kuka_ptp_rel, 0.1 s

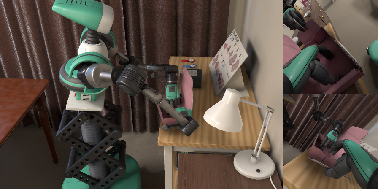R joints -51 133 9 86 27 73 42, 441 -246 884, -2 53 -85, -3 84 53, 51, tips 15 14 124, 23 79 125, 6 80 125, -10 40 66, -22 39 59. L joints 44 21 -48 98 66 -79 -42, 425 -37 817, 1 0 -100, 8 100 0, 63, tips 14 -8 124, 24 -86 125, 6 -85 125, -10 -40 66, -21 -40 59. Torso joints 235. Base. Camera 261 -1467 1798, 1 85 -52, 100 -4 -5

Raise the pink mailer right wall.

R: PTP_REL {A1 -0.37, A2 0.15, A3 0.94, A4 0.98, A5 0.70, A6 -0.74, A7 -0.19}
R: GRIP(50.7)
L: GRIP(64.9)
